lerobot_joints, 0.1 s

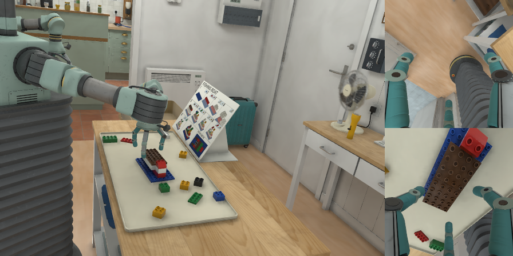R joints 71 70 -81 122 -133 104 42, 385 -349 77, -1 0 -100, -92 39 0, 104, tips 0 -60 147, 52 30 147, -52 30 147. L joints 105 72 -94 109 -124 122 -49, 417 408 230, 0 0 -100, 70 -71 0, 142, tips 0 82 147, 71 -41 147, -71 -41 147. Torso joints 362. Base. Camera -472 -1247 648, 73 58 -35, 65 -75 12
{"right_j1.pos": 70.8, "right_j2.pos": 69.5, "right_j3.pos": -80.9, "right_j4.pos": 121.7, "right_j5.pos": -133.1, "right_j6.pos": 104.2, "right_j7.pos": 42.1, "right_grip.pos": 73, "right_thumb_x.pos": 0.0, "right_thumb_y.pos": -60.1, "right_thumb_z.pos": 146.6, "right_index_x.pos": 52.3, "right_index_y.pos": 29.9, "right_index_z.pos": 146.6, "right_middle_x.pos": -52.1, "right_middle_y.pos": 30.0, "right_middle_z.pos": 146.6, "left_j1.pos": 105.1, "left_j2.pos": 71.7, "left_j3.pos": -93.5, "left_j4.pos": 109.3, "left_j5.pos": -123.8, "left_j6.pos": 122.0, "left_j7.pos": -49.1, "left_grip.pos": 100, "left_thumb_x.pos": 0.0, "left_thumb_y.pos": 82.0, "left_thumb_z.pos": 146.6, "left_index_x.pos": 71.1, "left_index_y.pos": -41.0, "left_index_z.pos": 146.5, "left_middle_x.pos": -71.1, "left_middle_y.pos": -41.0, "left_middle_z.pos": 146.5, "t1.pos": 362.4, "forward.pos": 0.0, "left.pos": 0.0, "turn_left.pos": 0.0}

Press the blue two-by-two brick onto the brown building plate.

{"right_j1.pos": 73.5, "right_j2.pos": 71.0, "right_j3.pos": -80.5, "right_j4.pos": 121.3, "right_j5.pos": -131.5, "right_j6.pos": 106.4, "right_j7.pos": 37.1, "right_grip.pos": 74, "right_thumb_x.pos": 0.0, "right_thumb_y.pos": -60.0, "right_thumb_z.pos": 146.7, "right_index_x.pos": 52.5, "right_index_y.pos": 29.9, "right_index_z.pos": 146.5, "right_middle_x.pos": -52.6, "right_middle_y.pos": 30.4, "right_middle_z.pos": 146.5, "left_j1.pos": 105.1, "left_j2.pos": 71.7, "left_j3.pos": -93.5, "left_j4.pos": 109.4, "left_j5.pos": -123.8, "left_j6.pos": 121.9, "left_j7.pos": -49.1, "left_grip.pos": 100, "left_thumb_x.pos": 0.0, "left_thumb_y.pos": 82.0, "left_thumb_z.pos": 146.6, "left_index_x.pos": 71.1, "left_index_y.pos": -41.0, "left_index_z.pos": 146.5, "left_middle_x.pos": -71.1, "left_middle_y.pos": -41.0, "left_middle_z.pos": 146.5, "t1.pos": 362.4, "forward.pos": 0.1, "left.pos": 0.0, "turn_left.pos": 0.0}
